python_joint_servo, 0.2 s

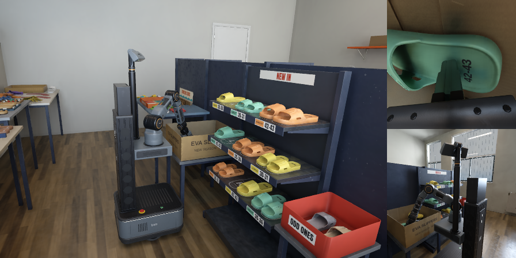R joints -40 51 105 -86 13 26, 475 296 601, 44 7 -89, -89 -10 -45, 0. Torso joints 327. Base. Camera -360 -1817 1375, 37 89 -27, 93 -37 3
arm.servo_j([-0.704, 0.885, 1.833, -1.495, 0.231, 0.458])
arm.gripper.move(0.000)
torso.move(0.327)
base.move(0.000, 0.000, 0.000)

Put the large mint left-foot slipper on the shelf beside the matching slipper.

arm.servo_j([-0.725, 0.856, 1.918, -1.735, 0.239, 0.727])
